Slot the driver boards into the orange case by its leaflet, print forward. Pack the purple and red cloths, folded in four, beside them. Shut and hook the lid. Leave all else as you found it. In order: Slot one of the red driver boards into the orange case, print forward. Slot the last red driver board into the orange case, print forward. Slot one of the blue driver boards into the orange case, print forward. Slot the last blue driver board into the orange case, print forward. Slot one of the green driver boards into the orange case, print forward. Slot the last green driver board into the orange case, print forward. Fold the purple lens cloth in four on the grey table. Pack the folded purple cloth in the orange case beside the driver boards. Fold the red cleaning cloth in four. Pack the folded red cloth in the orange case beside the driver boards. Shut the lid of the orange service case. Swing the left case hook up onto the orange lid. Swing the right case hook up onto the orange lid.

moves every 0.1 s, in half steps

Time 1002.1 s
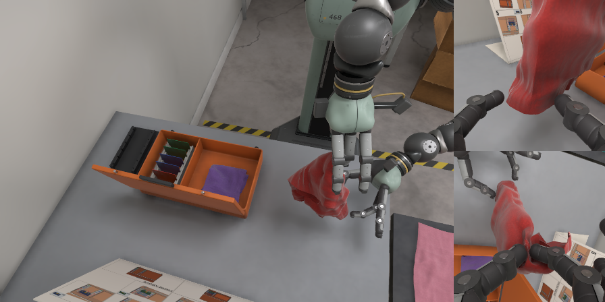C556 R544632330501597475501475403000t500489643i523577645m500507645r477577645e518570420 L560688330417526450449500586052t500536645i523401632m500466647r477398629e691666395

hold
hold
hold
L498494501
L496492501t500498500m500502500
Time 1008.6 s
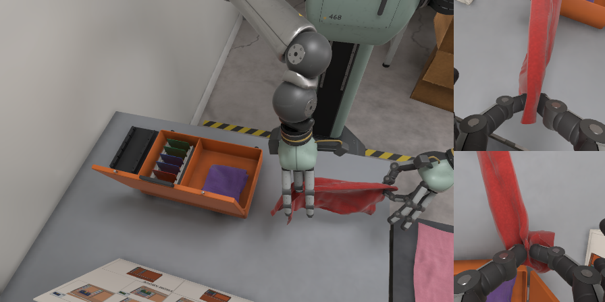C556 R529662333513598483483485403000t500489643i523577645m500507645r477577645e494586417 L583677331434575497496501600000t500512643i523422645m500496644r477413641e687635379

R489530510501504496500e488514499 L501480506500514484500
R491530510 L501482506498514483500e465458475
R491528510500504498500 L501484506498514483500e468448480
R491528510500504498500 L499482506498514483500e465446482
R491528510499504498500 L497482505497514485500e464446486
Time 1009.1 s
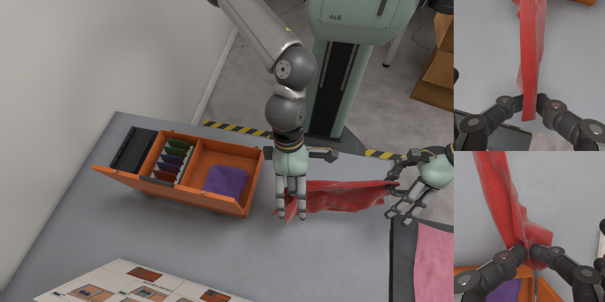C556 R526670335515597483480486403000t500489643i523577645m500507645r477577645e490590418 L583673333447584504509501600000t500512643i523422645m500496644r477413641e679623374

R493530511 L492484506495514485500e462448487
R493530511500502498500 L492486506495514485500t500483492e460450489
R495530511500504498500 L490490506495512485500e458462488
R494524509 L490492506497512487500m500524486e459466490
R496522509500502500500 L490496506496510489500e463470493
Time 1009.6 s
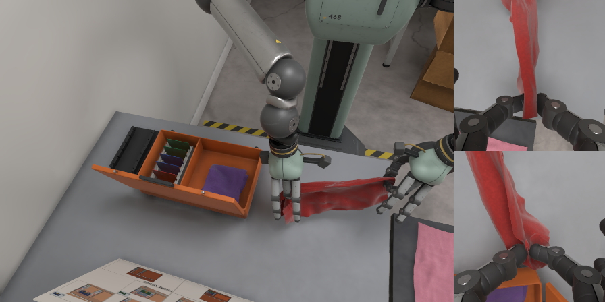C556 R525678336516597482477486404000t500489643i523577645m500507645r477577645e485594419 L581671333459591507521502598000t500511643i523422645m500495644r477413641e669611372

R496520509500502500500 L493496504496508491500e470472497
R497514505 L495494505496508493500
R499510506 L495496505497506493500
R499508506 L497498503499504496500e480484497
L497498503499502498500e491480502
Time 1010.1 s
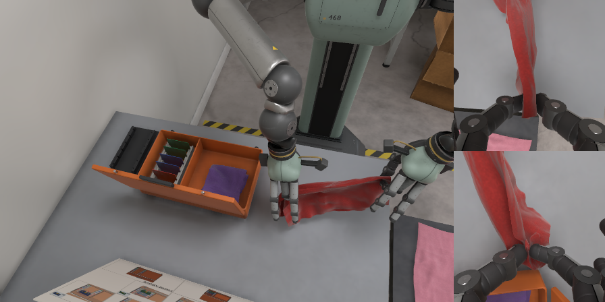C556 R525682338516597482476486404000t500489643i523577645m500507645r477577645e484596419 L579670334466594507528503596000t500511643i523422645m500495644r477413641e664605371

R497502503500502500500
hold
R500498502500500500500
R500498502
hold
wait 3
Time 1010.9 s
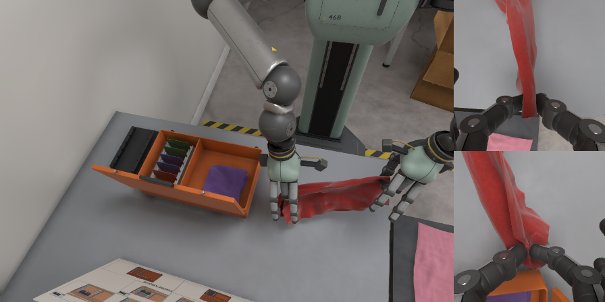C556 R525683338516597482475486404000t500489644i523577645m500507645r477577645e484596419 L579670334466594506528503596000t500511643i523422645m500495644r477413641e664604372

R505504503 L499490504
R514508503 L495480503e489484502
R522512503 L493472504e486470505
R528512502 L490468506e484464507
R534510502 L490466506e484462509
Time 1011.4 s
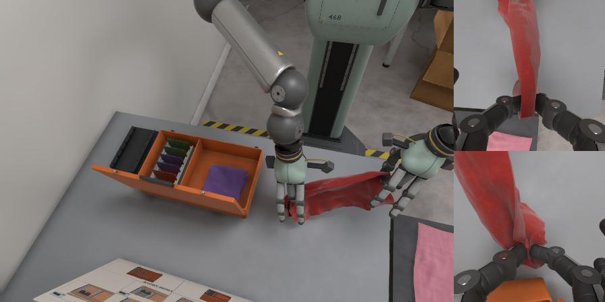C556 R530686338516597482475486404000t500489644i523577645m500507645r477577645e485598417 L577664334466594506528503596000t500511643i523422645m500495644r477413641e662598373

R535508500 L490466506e484464509
R529506500 L493470504e486468509
R522504503 L495478505e486474507
R512502503 L497486503e489488502
L497494503
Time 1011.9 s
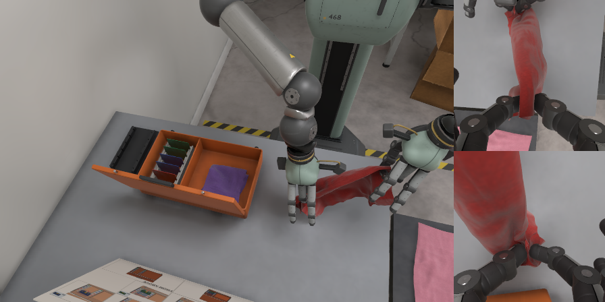C556 R536687338516597482475486404000t500489644i523577645m500507645r477577645e489599415 L576659335466594506528503596000t500511643i523422645m500495644r477413641e660591375

hold
hold
hold
hold
R501496502 L501498504
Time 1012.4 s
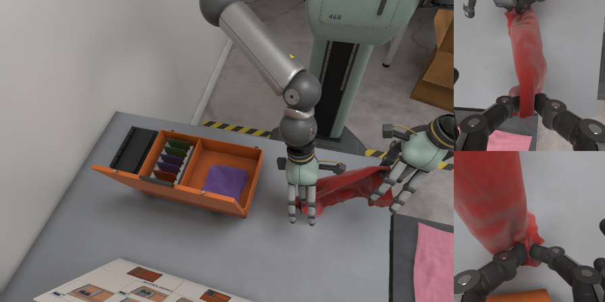C556 R536687338516597482475486404000t500489644i523577645m500507645r477577645e488599415 L576659335466594506528503596000t500511643i523422645m500495644r477413641e660591375

hold
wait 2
R500498502
Rt500514493i500504498m500480489r500504499
Rt500502498i500514492m500496497r500514493
Rt500490501i500516491m500511501r500522487
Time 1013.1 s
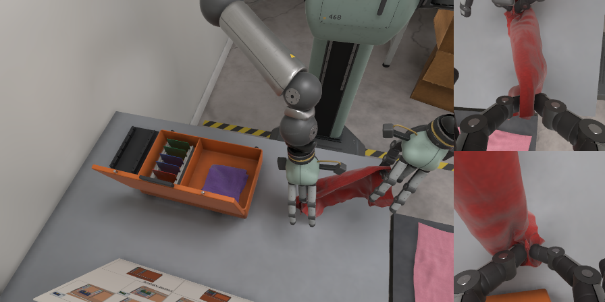C556 R536687337516597482475486404001t500488643i523585641m500507644r477585641e489599415 L576659335466594506528503596000t500511643i523422645m500495644r477413641e661591375

Rt500487501i500519488m500515502r500517489
Rt500487502i500514490m500517503r500513490
Rt500493501i500509493m500509502
Rm500503501
hold
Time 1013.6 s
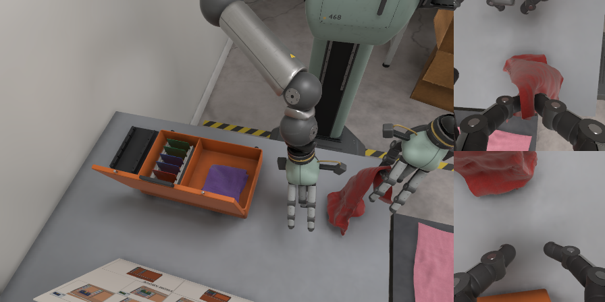C556 R536687337516597482475486404029t500476645i523602630m500523647r477602630e489599415 L576659335466594506528503596000t500511643i523422645m500495644r477413641e661591375

hold
hold
hold
hold
R497496505500498500500 L500494502500502500500
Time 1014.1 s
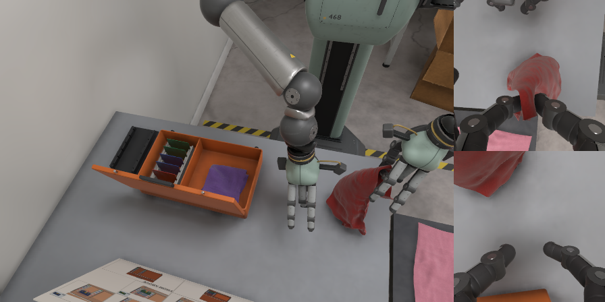C556 R536687337516597482475486404028t500476645i523602630m500522647r477602629e489599415 L576659335466594507528503596000t500511643i523422645m500495644r477413641e661591375

R494492509t500496500m500503500 L500490502500504498500
R489488514500496502500t500494500m500506500 L497482503499504496500
R483482521500492502500 L495474503499506494500e465470508
R479476528501490502500 L494466501500510492500e451454515
R474470533501488504500 L492462500498514489500e438448518
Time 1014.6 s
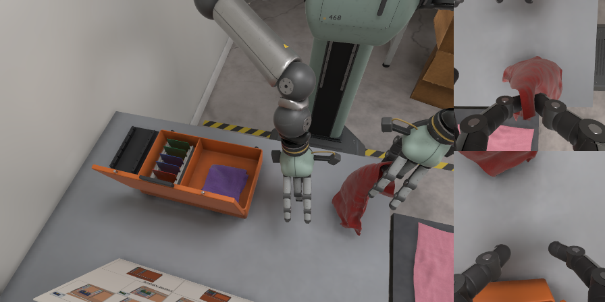C556 R532683342516597483482486403039t500471645i523602630m500528647r477602629e485596418 L575653335472596509535502594000t500511643i523422645m500495644r477413641e655584377

R470470534501486506500 L492466500499516487500e433450521
R470470534501482506500 L492472500496518489500
R472474532499476504500 L494478501494524490500
R477478529497472503500 L496484501492528492500
R477478528495468505500 L496484501490532491500
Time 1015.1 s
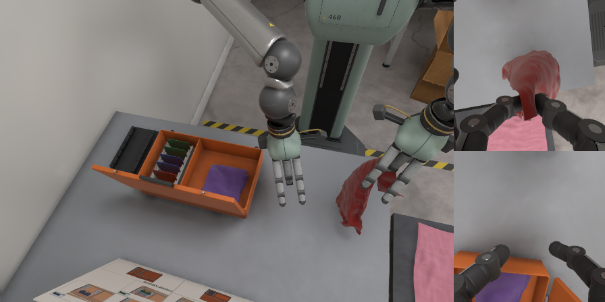C556 R524676350515598485503484401040t500470645i523602630m500528647r477602629e479590425 L573647334483598509554502584000t500511643i523422645m500495644r477413641e641574382

R477476528493466504500 L495486503490534491500
R475478527493464504500 L495486503490534491500
R478480526495462505500e486482525 L495488503490536491500
R480482522495462505500e488482524 L496490501490536491500
R483484521493464504500e486488524 L498492501490536491500
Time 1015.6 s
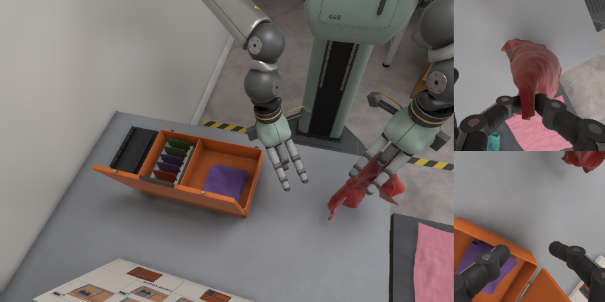C556 R518671356516597484537478410040t500470645i523602630m500528647r477602629e473585434 L572644334493600503579503561000t500512643i523422645m500495644r477413641e631569387

R483486519493464504500e487492522 L499492504490536491500
R486486517493462504500e490492518 L499494504488536491500
R488486516493462504500e494492515 L499494504487536493500
R491488512493464504500e497492512 L499496504489534493500
R494488509493464504500 L499498504489534493500
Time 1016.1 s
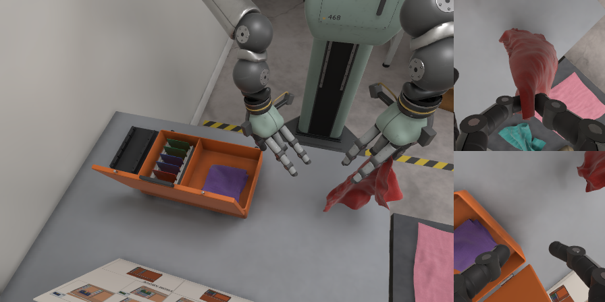C556 R514668360519597483566475430040t500470645i523602630m500528647r477602629e470583440 L571642334500600494595501532000t500512643i523422645m500495644r477413641e627565392

R497490505493464504500 L499498504489536495500
R499492504490464506500 L499498504488536499500
R501492502488466509500 L501496504487536503500e534496496
R503490503485468511500 L503496505485536505500
R505490503483468512500 L503498505486536505500
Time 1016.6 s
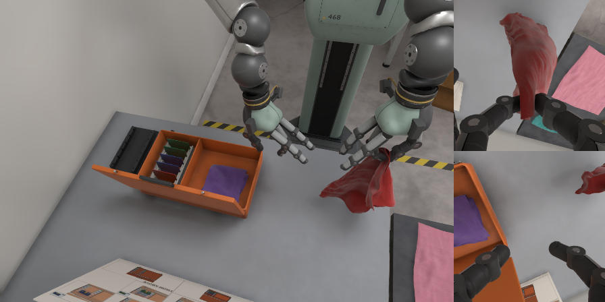C556 R513666360518596478587474458040t500470645i523602630m500528647r477602629e469580443 L571642334496598482600503498000t500512643i523422645m500495644r477413641e633562393

R503492503481468512500 L501498504486536505500
R503492503483472510500 L499498504486534505500
R501494502490482506500 L500498502491520504500
L501498502
hold
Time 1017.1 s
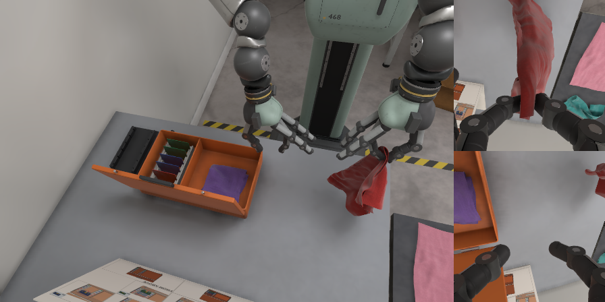C556 R513665360517595472594476476040t500470645i523602630m500528647r477602629e467579446 L570642335489596475597505478000t500512643i523422645m500495644r477413641e641561394

hold
hold
hold
R503498503 L504498501
R504498501 L506500501
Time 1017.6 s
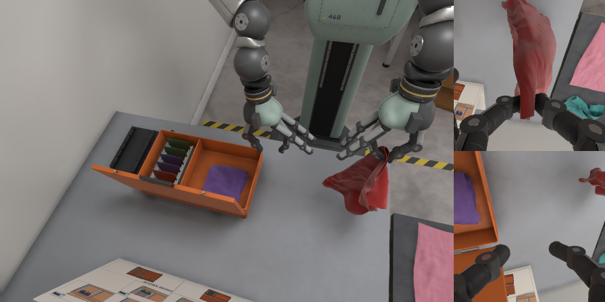C556 R514665360517595472594476476040t500470645i523602630m500528647r477602629e467579446 L570642334489596476598505478000t500512643i523422645m500495644r477413641e641561394

R504498501
hold
hold
hold
R501496502490488506500 L501498502496516501500
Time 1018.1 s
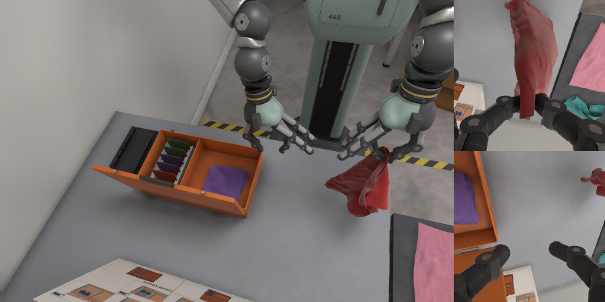C556 R514665360517594472595477477040t500470645i523602630m500528647r477602629e467579446 L570642334489596475597505477000t500512643i523422645m500495644r477413641e642561394

R503494503483474510500 L501498504489530504500
R505492503483468510500 L501496504486536505500
R505492503483468512500 L501496504485536505500
R503494503481468512500e481520512 L501498502485536505500
R501496502481468512500 L501500502486536505500e543522483
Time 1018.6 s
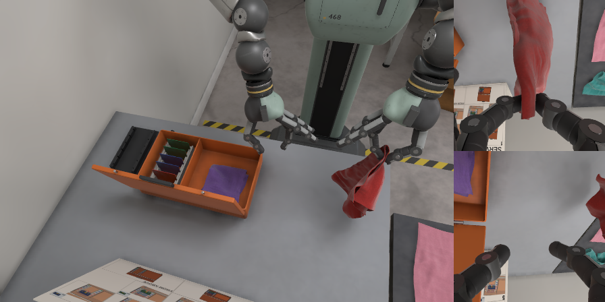C556 R514664360517590461598486510040t500470645i523602630m500528647r477602629e464581450 L570642335476592469584503446000t500512643i523422645m500495644r477413641e651561394

R501498502483470510500 L500500502486534505500
R504496501483470510500 L501500502486534505500
R503496503483468512500 L501498502490536508500
R503496503481468510500 L501498504493536511500
R502498500483468502500 L503498503495536513500
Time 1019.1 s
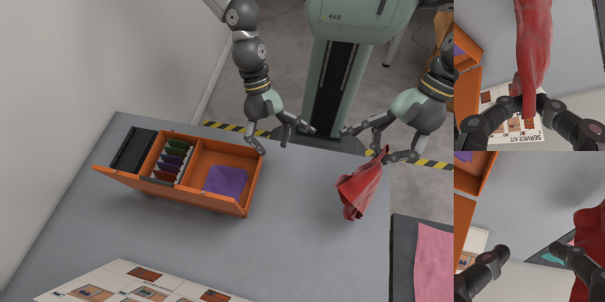C556 R515663360522585452592499540040t500470645i523602630m500528647r477602629e459584455 L569642335460587471562502421000t500512643i523422645m500495644r477413641e663566392

R502500499487468495500 L501500502495536513500
R503502497488466489500 L502500500495536513500
R505500495489466487500e472554514 L501498502497536514500e539544482
R508500494489466487500 L501498502496536516500
R511502490486466489500 L502498500496536516500
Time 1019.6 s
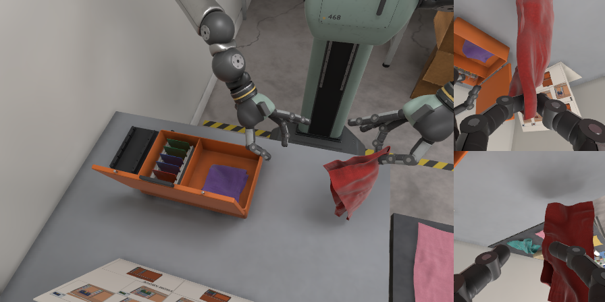C556 R517664358546576454574496567040t500470645i523602630m500528647r477602629e452595460 L569642335441579484531504405000t500512643i523422645m500495644r477413641e675576389

R513500487486466489500 L501498502497534514500
R513500489488468489500 L501500502497534514500
R513500489490470489500 L501498502497532514500
R513500487490472489500 L501500502497530512500
R513500489490476491500 L501498502498526510500
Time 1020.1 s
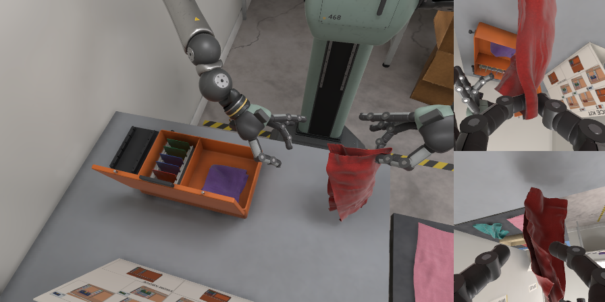C556 R521664355566566463551497586040t500470645i523602630m500528647r477602629e451601456 L569642336430572501501503400000t500512643i523422645m500496644r477413641e679583386

R512498491492478492500 L501500502498524508500
R510498492494482492500 L501498504498520508500
R508500494495484495500 L499498504498516508500
R507500496495486497500 L500498502499514506500
R507498497495490497500 L501498502499510504500
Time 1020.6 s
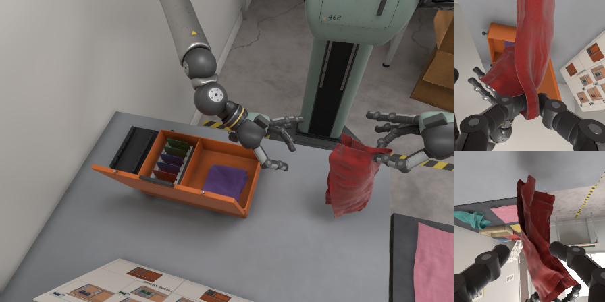C556 R523664352574560471537500593040t500470645i523602630m500528647r477602629e453603451 L568642336427568512485501401000t500512643i523422645m500496644r477413641e679586384

R504498499497494497500 L501500504500506502500
R504498501 L501500502500504502500
L501498502
hold
hold
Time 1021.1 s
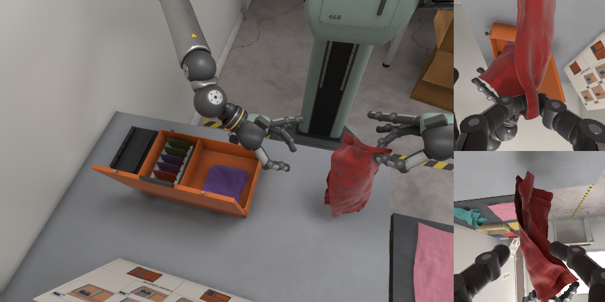C556 R524664352575559471535500594040t500470645i523602630m500528647r477602629e453603450 L568642336427567514482501402000t500512643i523422645m500496644r477413641e679586384

hold
L500498502
R500500502
L500498502
hold
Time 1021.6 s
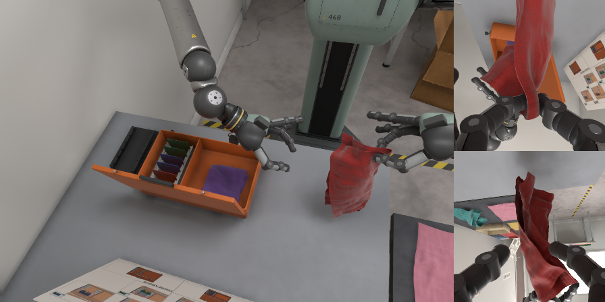C556 R524664352575559471535500594040t500470645i523602630m500528647r477602629e453604450 L568642336427567514482501402000t500512643i523422645m500496644r477413641e678586384

hold
hold
hold
hold
hold
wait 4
